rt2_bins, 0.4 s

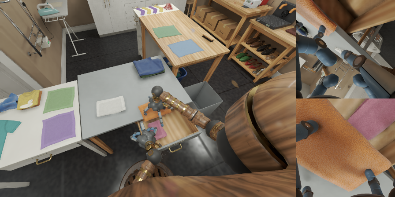R 552 -257 821, 0 0 -100, 0 100 0, 150, tips 0 -84 179, 146 0 157, 0 85 178, -146 0 157. L 422 -95 860, 82 0 -58, -58 0 -82, 14, tips 0 0 179, 34 0 132, 0 -34 132, -34 0 132. Base. Head -20 56. Camera 99 -27 1766, 52 -19 -83, -34 -94 0

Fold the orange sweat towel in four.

0 131 128 144 128 128 128 94 128 136 128 128 128 128 126 113 128 128 128 128 128 127 128 128 128 128 237 128 128 128 128 128 128 128 128 128 128 128 128 128 128 128 128 128
